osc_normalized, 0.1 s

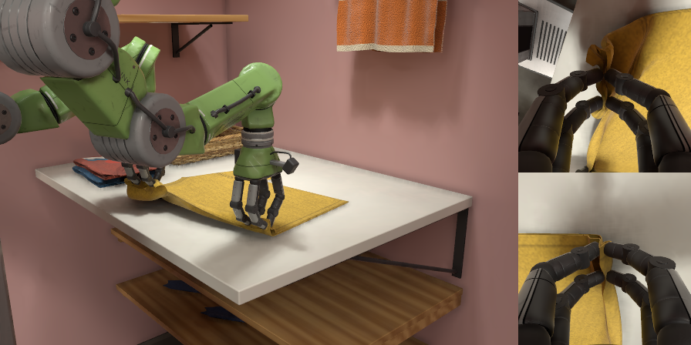R 401 -103 831, 0 0 -100, -99 -12 0, 0, tips 19 -10 144, 18 7 143, -18 8 144, -18 -8 144. L 327 175 874, -1 0 -100, 92 38 0, 0, tips 19 7 147, 18 -9 148, -18 -8 147, -18 9 147. Base. Camera -242 -797 1193, 66 70 -27, 73 -68 -1

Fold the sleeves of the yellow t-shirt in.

[0.013, 0.005, 0.011, 0.000, 0.000, 0.000, 1.00, 0.000, 0.000, 0.000, 0.000, 0.000, 0.000, 0.000, 0.000, 0.000, 0.000, 0.000, 0.000, 0.043, 0.003, 0.031, 0.006, 0.002, -0.061, 1.00, 0.000, 0.000, 0.000, 0.000, 0.000, 0.000, 0.000, 0.000, 0.000, 0.000, 0.000, 0.000, 0.000, 0.000, 0.000]
